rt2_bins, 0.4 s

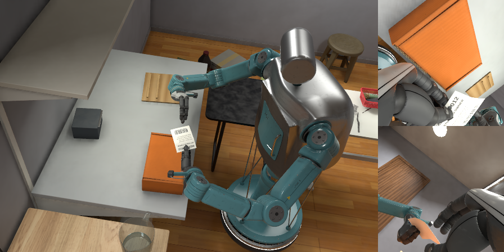R 521 -72 992, 17 88 -44, 7 44 90, 28, tips 15 25 124, 21 68 125, 4 68 126. L 551 88 990, -17 -96 21, 4 20 98, 0, tips 15 -41 125, 21 -52 126, 3 -51 126. Base. Camera 862 918 2054, -24 -65 -73, -96 25 10

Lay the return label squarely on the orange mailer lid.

0 139 140 129 153 144 150 206 129 134 127 128 124 127 128 125 127 128 128 128 128 128 128 255 128 128 128 128 128 128 128 128 128 128 128 128
